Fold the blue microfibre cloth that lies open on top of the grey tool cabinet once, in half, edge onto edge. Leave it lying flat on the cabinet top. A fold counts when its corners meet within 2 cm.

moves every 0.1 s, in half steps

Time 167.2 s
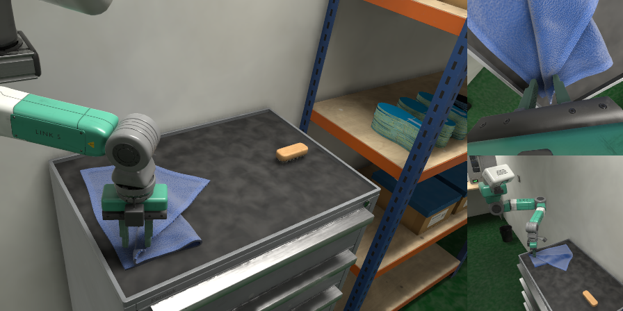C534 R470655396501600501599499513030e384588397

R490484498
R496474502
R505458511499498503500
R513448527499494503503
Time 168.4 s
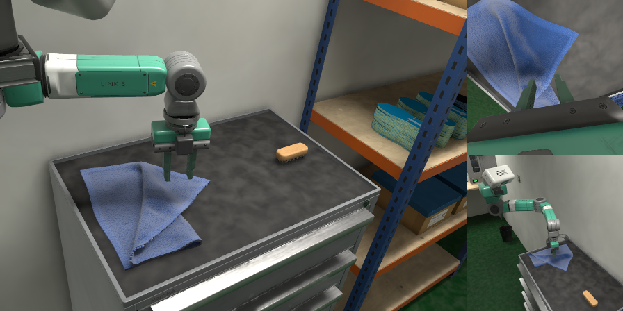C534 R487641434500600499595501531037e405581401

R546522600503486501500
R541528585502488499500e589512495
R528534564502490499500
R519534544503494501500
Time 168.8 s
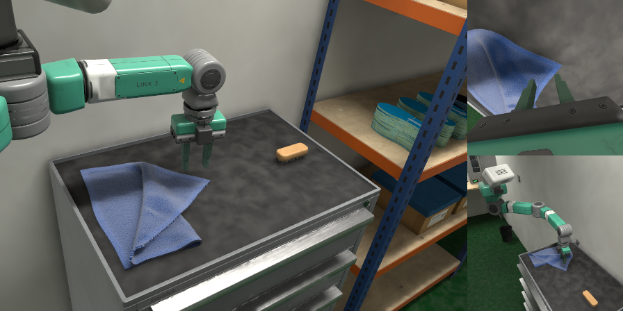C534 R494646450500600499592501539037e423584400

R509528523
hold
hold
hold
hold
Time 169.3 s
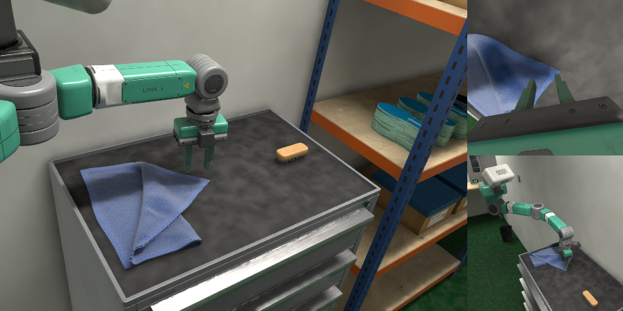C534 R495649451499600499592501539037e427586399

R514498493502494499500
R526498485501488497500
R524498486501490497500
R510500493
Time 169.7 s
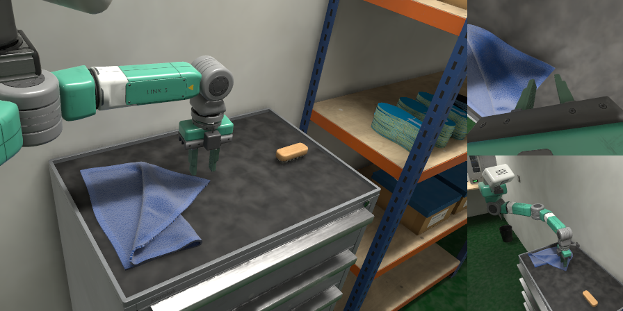C534 R499648449500600500590500544037e428586399

hold
hold
R504518505
R506536508
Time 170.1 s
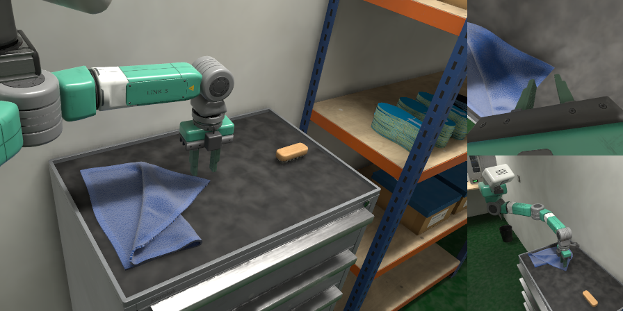C534 R499649450501600500590499544037e429587399

R507548505
R504546503
R501534502
R498520501501500502491
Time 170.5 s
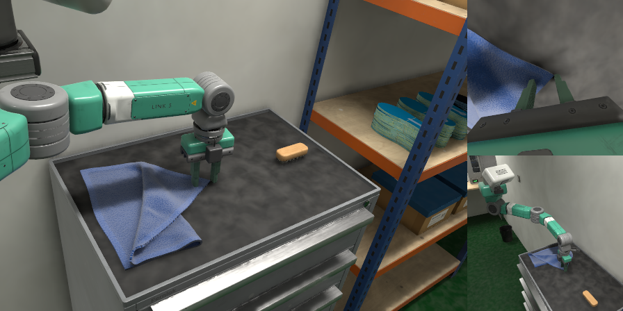C534 R500658450500600500590500544037e431592398

R497508499
R494504496500500500490
R491504495500500500490
R488504494500500500490
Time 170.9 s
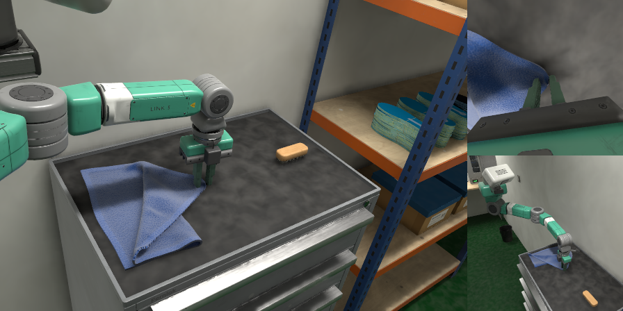C534 R499658450500600500590500544018e430592398

R490504494500500500491e484496503
R488504494500500500493e484496503
R488504494500500500495e481496502
R490504494
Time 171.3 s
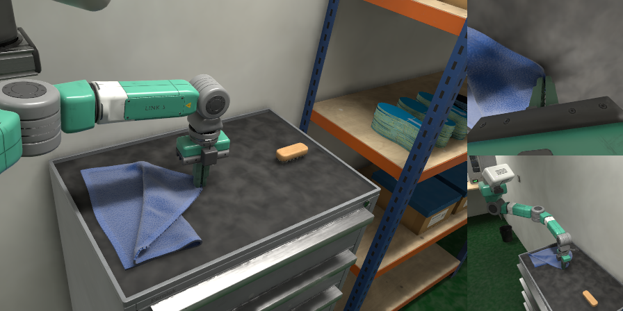C534 R497658449500600501590500544004e427591399

R493504495
R496500495
R495492498
R495482498498500501490
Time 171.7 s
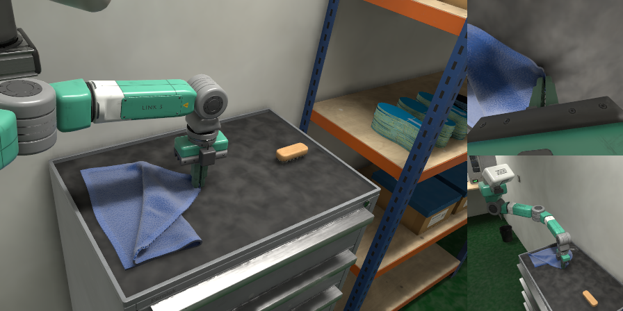C534 R496658448500600501590500544004e426591399

R494466501
R492456502
R491468500
hold
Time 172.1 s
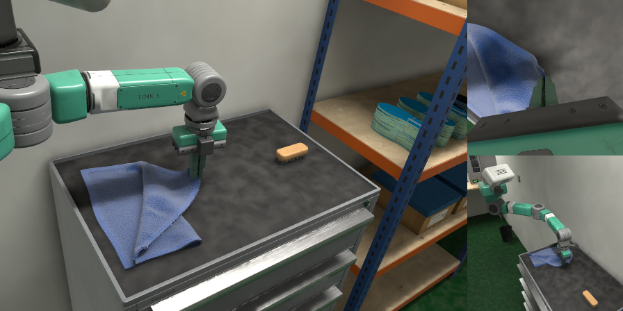C534 R495651449500600500590500544004e424588400

hold
hold
hold
R489478501502506499500
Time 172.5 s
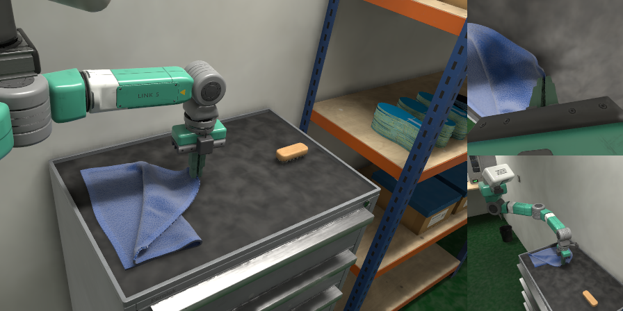C534 R495651448500600500590500544004e424587400

R478456500502512499500
R459440502502516499500
R445442502500520500500
R432446501500522500500e429460501
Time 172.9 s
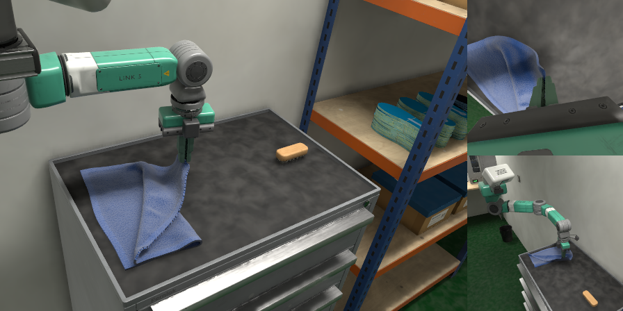C534 R486640449500600502594499533004e415583401

R425456500500522500500
R420466500502522499500
R416474500502522499500
R412486502501522502500
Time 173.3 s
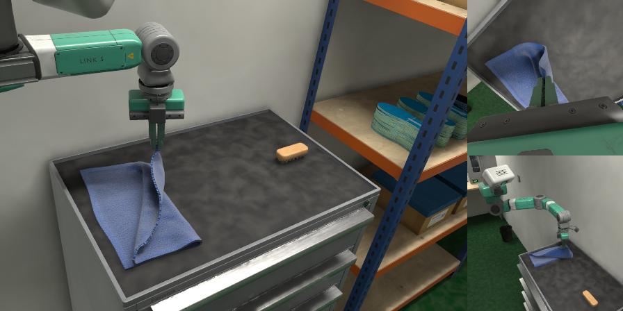C534 R470633449501600503598498518003e399578400

R412496502501522502500
R414508501503522501500e423502483
R414518501503522501500e423502479
R417530502503522501500
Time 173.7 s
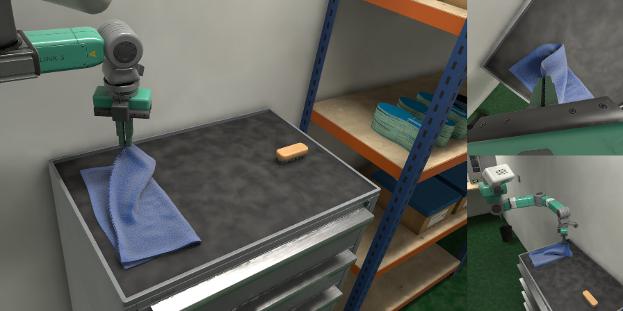C534 R453635449501600505600499503003e384578397

R420540500500522500500
R428548501502522499500
R436556502503522501500
R449562500503520501500e464524484
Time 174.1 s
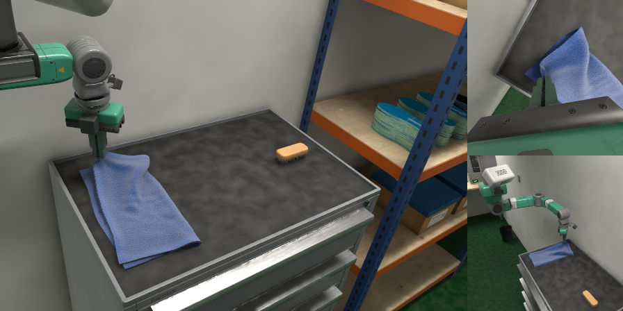C534 R439645449502600506599499488003e372584392

R462560500503518501500e473524486
R474552501503516501500
R487540500501512502500
R496526500
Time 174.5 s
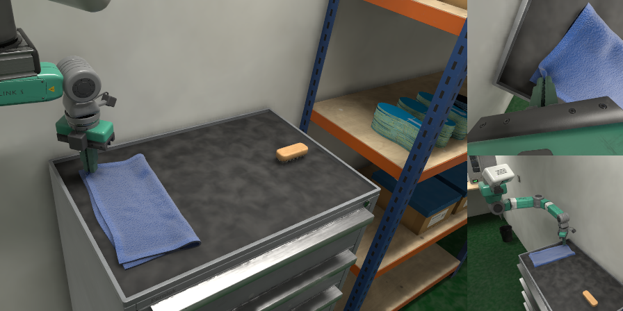C534 R434655449502600506598500479003e368588390

R498508501500502500500
hold
hold
hold
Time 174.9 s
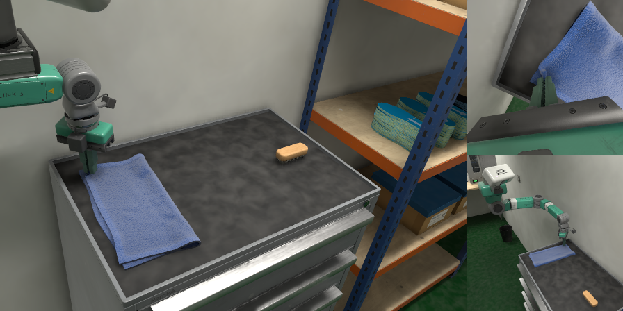C534 R434655450502600507598500479003e367589390

R509474500
R515452499498502501500
R516464501496502502500
R509500500
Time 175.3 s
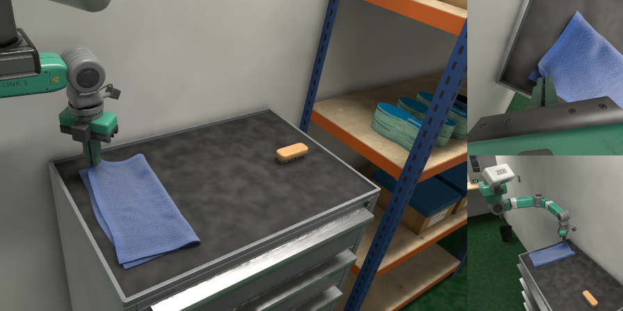C534 R437649450501600505598500478003e369586391

R503530501496500502500
R500538500e505514502
R500528500
R498512501
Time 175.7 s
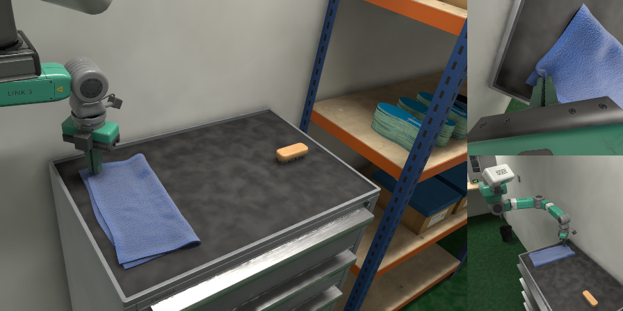C534 R437655450501600504598500478003e371589391

hold
hold
hold
R494498501500500500514
R488496503500500500526
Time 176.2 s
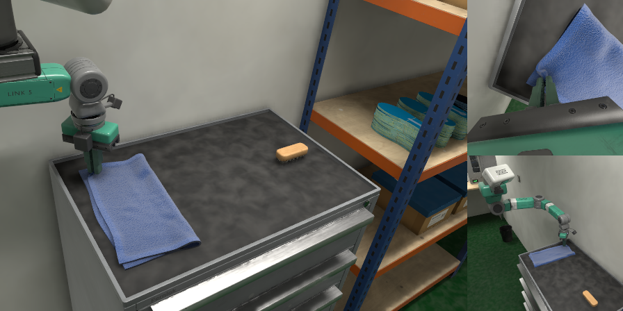C534 R436655450501600504598500478015e370589391

R484494503
R484492503
R490484503
R496476502
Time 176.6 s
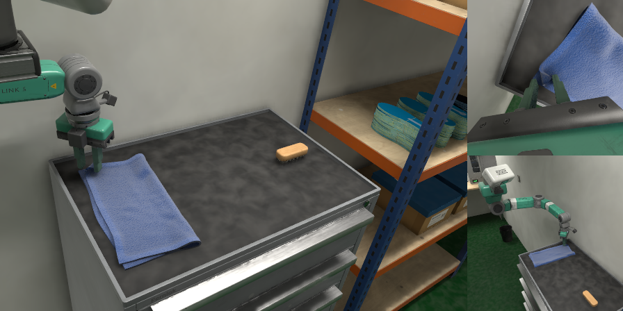C534 R433653450501600504598500478029e369588391

R500470500
R500472500
R500498500
R500528500e503512501
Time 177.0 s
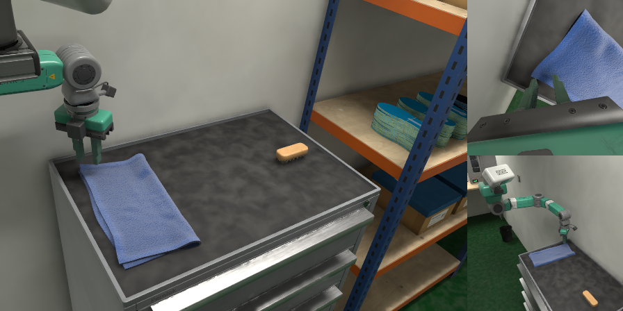C534 R433649451501600504598500478029e369586391

R499544498e503518501
R500542500e503514501
R500530500e503516501
R500518500e499512498
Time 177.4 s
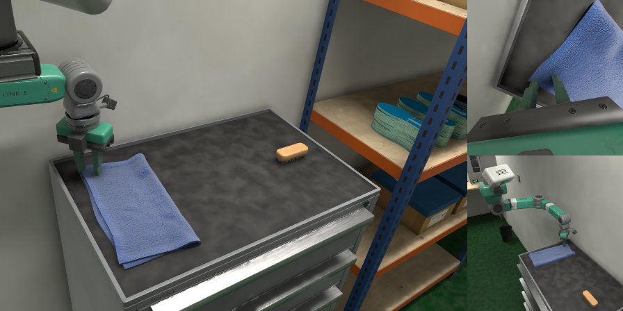C534 R433657450500600504598500478029e369589391

Re500504500
hold
hold
hold
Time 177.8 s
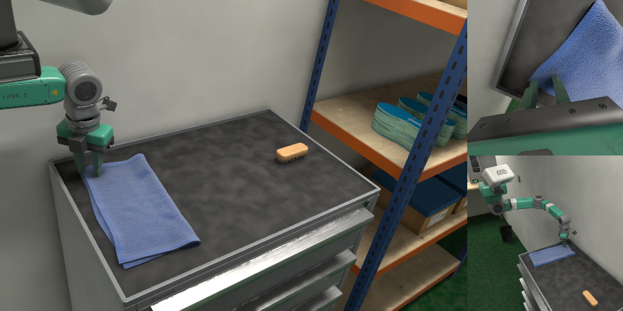C534 R433657450501600504598500478029e369590391

R504472500
R513436498
R535402494497502499500
R556390491496502500540e537442518
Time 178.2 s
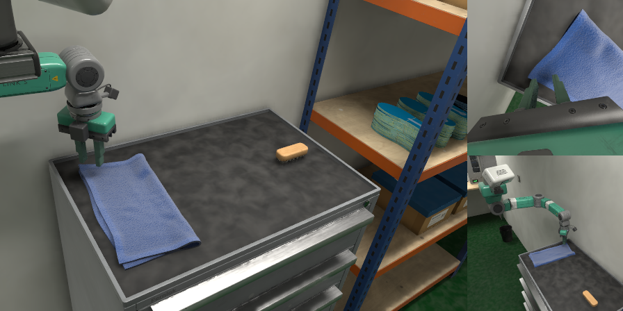C534 R436647450501600503597500478029e370585391

R581394488496500502540e558440523
R599404484498498501540e572444525
R614422479498500501526e585460526
R621434480497500499500e593464522
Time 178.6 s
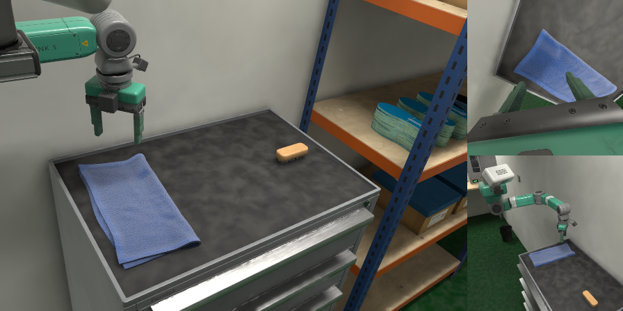C534 R454627447500600502598500478080e384574396

R619450481497500499500
R613464481
R602476482498500501500
R584484486
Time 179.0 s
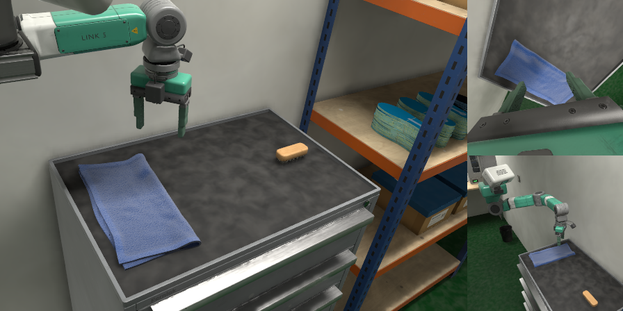C534 R477619443500600500598500478080e403571399

R551492491
hold
hold
hold
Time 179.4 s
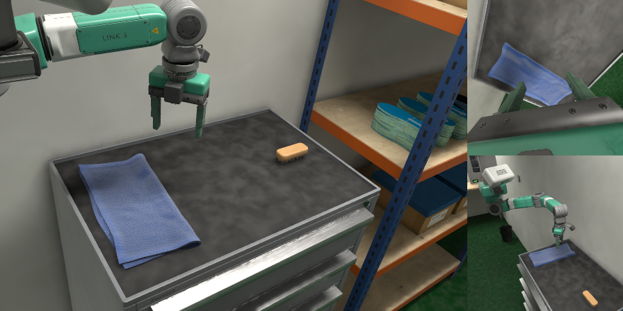C534 R484618442500600500598500478080e409570400

R500500500
hold
hold
hold
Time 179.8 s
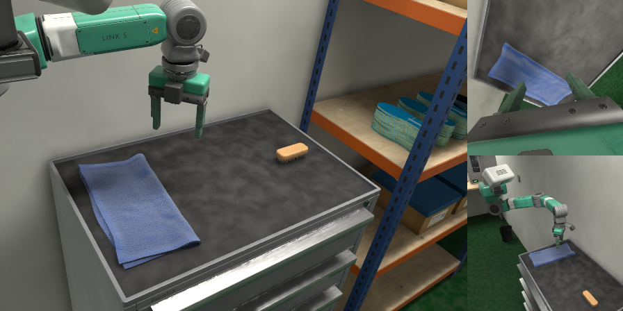C534 R484618442500600500598500478080e409570400

hold
hold
hold
hold
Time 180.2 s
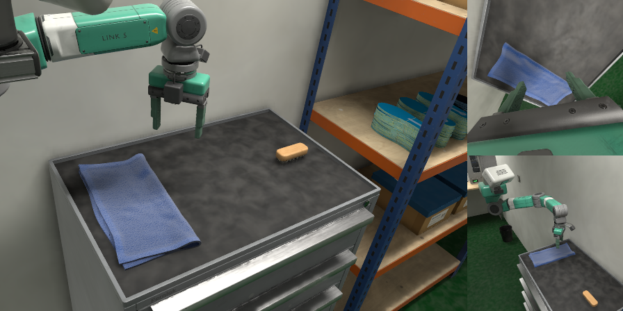C534 R484618442500600500598500478080e409570400

done
